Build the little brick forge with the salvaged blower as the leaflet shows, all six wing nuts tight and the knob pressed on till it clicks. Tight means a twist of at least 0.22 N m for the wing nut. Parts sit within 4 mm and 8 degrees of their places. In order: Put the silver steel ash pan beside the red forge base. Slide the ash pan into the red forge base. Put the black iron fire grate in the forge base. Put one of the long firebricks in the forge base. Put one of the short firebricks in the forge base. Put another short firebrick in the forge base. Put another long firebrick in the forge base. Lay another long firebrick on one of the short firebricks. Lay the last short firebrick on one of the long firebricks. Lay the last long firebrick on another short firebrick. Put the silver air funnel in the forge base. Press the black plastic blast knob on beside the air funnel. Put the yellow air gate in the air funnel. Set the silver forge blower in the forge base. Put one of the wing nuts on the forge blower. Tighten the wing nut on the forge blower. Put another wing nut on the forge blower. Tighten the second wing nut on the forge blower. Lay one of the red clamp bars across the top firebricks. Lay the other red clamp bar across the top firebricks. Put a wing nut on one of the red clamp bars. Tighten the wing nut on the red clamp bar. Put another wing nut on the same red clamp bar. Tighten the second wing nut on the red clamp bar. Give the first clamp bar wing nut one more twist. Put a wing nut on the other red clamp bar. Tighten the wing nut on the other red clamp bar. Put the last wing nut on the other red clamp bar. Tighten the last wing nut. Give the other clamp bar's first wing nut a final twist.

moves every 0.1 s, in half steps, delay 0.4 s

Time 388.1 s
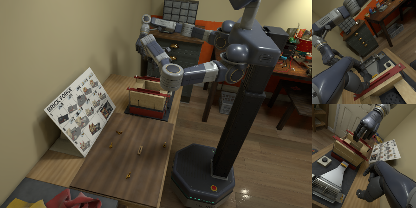C536 R492647590505600499479500402029t515517624i515577626m506544574r490541566l479539560e566607623 L509644540502600505476505403018t515470625i523436625m507436626r490460566l478461560e525604441

R502500496
hold
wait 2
B500504500
B500515500
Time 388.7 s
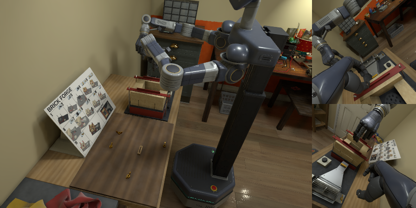C536 R491647590506600499479500402029t515517624i515577626m506544574r490541566l479539560e566607623 L509644540502600505475505403018t515470625i523436625m507436626r490460566l478461560e525604441

L502500494502500500500 B500531500
B501544500
B501552500
L499498490 B501554500
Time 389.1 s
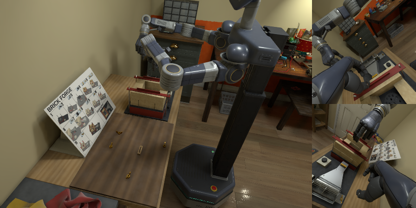C536 R491647589506600498479499402029t515517624i515577626m506544574r490541566l479539560e566607622 L509644540502600505475505403018t515470625i523436625m507436626r490460566l478461560e525604440

B501551500
B501542500
B500529500
B500513500
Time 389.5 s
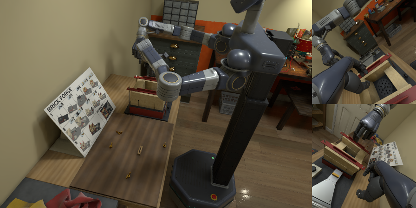C536 R486647568506600499479500402029t515517624i515577626m506544574r490541566l479539560e562607605 L504644519502600506476506403018t515470625i523436625m507436626r490460566l478461560e521604422

hold
hold
hold
hold
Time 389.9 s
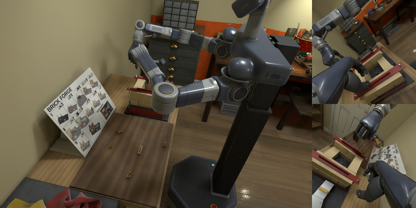C536 R483647552506600499479500402029t515517624i515577626m506544574r490541566l479539560e558607587 L501644502502600506476507403018t515470625i523436625m507436626r490460566l478461560e517604405

hold
hold
hold
hold
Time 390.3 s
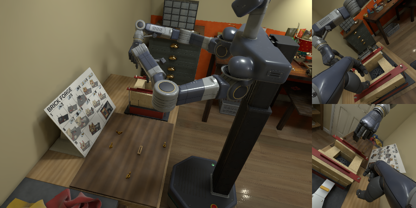C536 R483647554506600498479499402029t515517624i515577626m506544574r490541566l479539560e558607587 L501644505502600505475506403018t515470625i523436625m507436626r490460566l478461560e517604404

hold
Lt500503500i500496501m499502498
Lt500514502i499483503m498513489
Lt500529501i496469501m499521470
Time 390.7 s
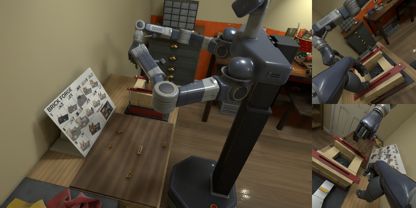C536 R483647553506600499479500402029t515517624i515577626m506544574r490541566l479539560e558607587 L501644503502600506476506403018t515470625i523436625m507436626r490460566l478461560e517604404

Lt500536499i496465498m500516462
Lt500530497i494475496m501506463
Li495488497
Lm501500490
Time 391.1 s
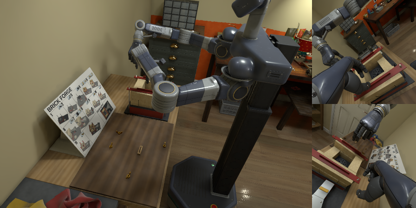C536 R483647553506600499479500402029t515517624i515577626m506544574r490541566l479539560e558607587 L501644504502600506475506403027t515477626i523425628m505445618r490460566l478461560e517604404

hold
L502500496t500498501i499502501
L487512479500498500500t500489501i499510501
L467528458498496500500t500489501i500511501
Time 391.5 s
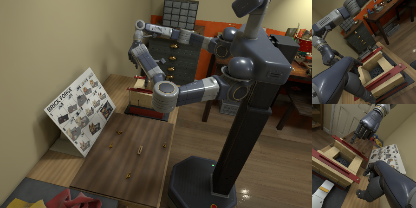C536 R483647553506600499479500402029t515517624i515577626m506544574r490541566l479539560e558607587 L501644504502600506475506403071t515511623i516395624m506456576r490460566l478461560e517604404

L454542441498496500500t500487501i500512501
L447548431498494500500i500511500e516528469
L445550430498494502500i500512500e516524471
L445548430496494502500t500497498i500510500e513522479
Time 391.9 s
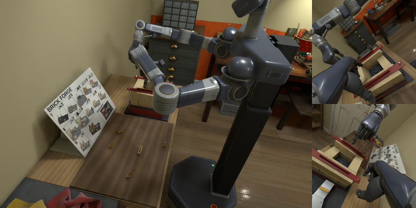C536 R483647553506600499479500402029t515517624i515577626m506544574r490541566l479539560e558607587 L498646501502600505477506403063t515507624i515402626m507457575r490460566l478461560e517605403

L445548431496494500500t500493499i500511500e511522485
L445548431498494500500t500490500i500512500e509522489
L445550430498494502500t500489500i500512500e508524493
L445550430496494502500t500489500i500512500e504520500
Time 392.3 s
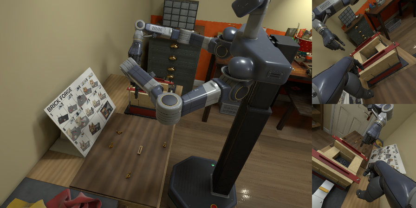C536 R483647553506600499479500402029t515517624i515577626m506544574r490541566l479539560e558607587 L486657486501600504481504402045t515496625i515417625m507457575r490460566l478461560e520611396

L445550431496494502500t500490500i500506500e500518506
L447552433496494500500t500490500i500505500e497520514
L458564445t500489500e495524520
L471578462498496502500t500493498i501510497m500500499l501500499e496532524
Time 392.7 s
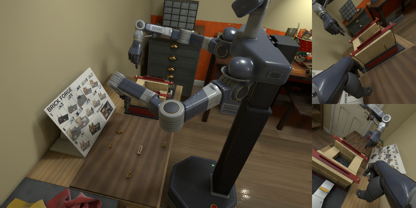C536 R483647553506600499479500402029t515517624i515577626m506544574r490541566l479539560e558607587 L474668470500600502485502401027t515485625i515430626m507457575r490460566l478461560e523616393

L485578479t500499500i500501500l501500500e498534524
L495568492t500498500
L502542498m499500500
Li500498500
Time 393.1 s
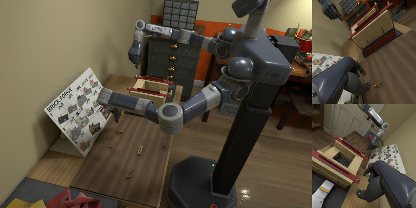C536 R483647553506600499479500402029t515517624i515577626m506544574r490541566l479539560e558607587 L463682457501600500489500401011t515473625i515437626m507457575r490460566l478461560e523621394

hold
hold
L502498500
hold
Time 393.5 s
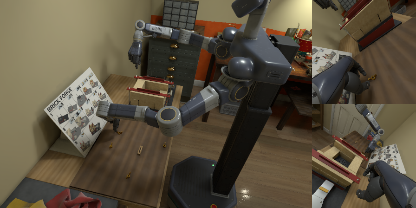C536 R483647553506600499479500402029t515517624i515577626m506544574r490541566l479539560e558607587 L461694455500600500490500401008t515470624i515438626m506457574r490460566l479461560e524628398

L502498502
hold
L502498502
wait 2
L504514500
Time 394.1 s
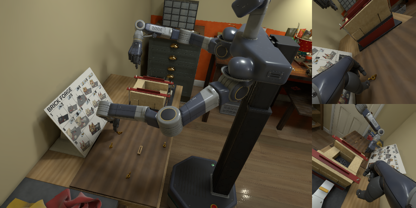C536 R483647553506600499479500402029t515517624i515577626m506544574r490541566l479539560e558607587 L461694455500600500490500401008t515470624i516437625m506457574r490460566l479461560e524628398

L504530498
L504532500500500498500
L502524500
L502512500
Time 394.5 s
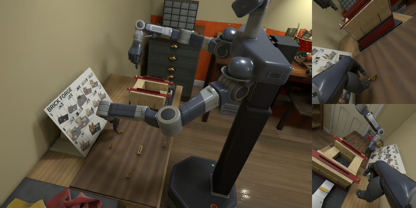C536 R483647553506600499479500402029t515517624i515577626m506544574r490541566l479539560e558607587 L461694456500600500490500401008t515470624i516437625m506457574r490460566l479461560e524628398

hold
hold
hold
hold
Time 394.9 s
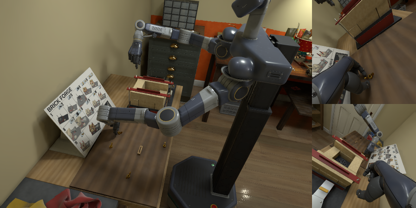C536 R483647553506600499479500402029t515517624i515577626m506544574r490541566l479539560e558607587 L461700456501600500490500401008t515470624i516437625m506457574r490460566l479461560e524631401

Lt500495500i500504500
hold
Lt500495500i500505500
Lt500496500i501505500
Lt500496500i501505500
Lt500496500i501505500
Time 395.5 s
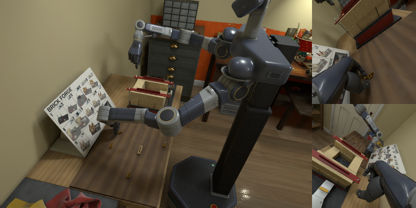C536 R483647553506600499479500402029t515517624i515577626m506544574r490541566l479539560e558607587 L461701456501600500490500401005t515467624i516439625m506457574r490460566l479461560e524631401

Lt499496500i500505500
Lt500498500i500501500
L504500500t500496498i500505498m501500499r500500499l500500499
Lt501495498i501507497m501500497r500500497l500500497
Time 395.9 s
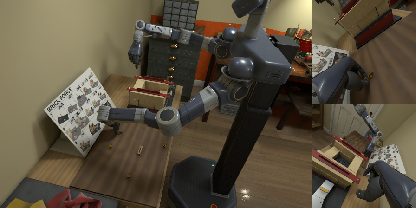C536 R483647553506600499479500402029t515517624i515577626m506544574r490541566l479539560e558607587 L461701456501600500490500401000t515462624i517445626m506457574r490460566l479461560e524631401

Lt501490497i501506498
Lt502490498m500500497r500500497l501500497
Lm500500497r500500497l501499498
Lm500500497l500499498
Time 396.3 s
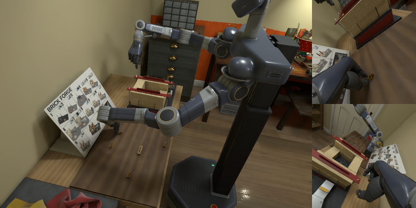C536 R483647553506600499479500402029t515517624i515577626m506544574r490541566l479539560e558607587 L462701456501600500490500401000t515462625i517448626m506457573r490460565l479461559e524631401

hold
L505484508500498500500m500499498r500499498l500499498
L505456520500494500500e497480488
L507434540500486502500e497470482
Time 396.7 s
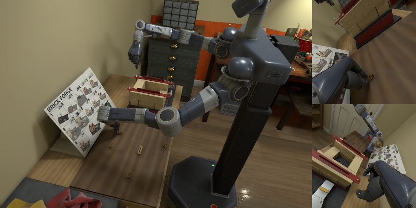C536 R483647553506600499479500402029t515517624i515577626m506544574r490541566l479539560e558607587 L462701456501600500490500401000t515463625i517449625m507457569r490460561l479461556e524631401

L512428561500476500500e497468484
L515428575500472500500e493466492
L515428581502470500500e486462503
L515428581502470500500
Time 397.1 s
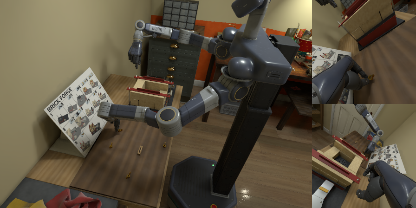C536 R483647553506600499479500402029t515517624i515577626m506544574r490541566l479539560e558607587 L462695459500600500493500400000t515463625i517449625m507456567r490459559l479459554e524629399

L515430579500470500500
L515430579500470500500
L515430579502470500500e476438536
L515428579502470500500
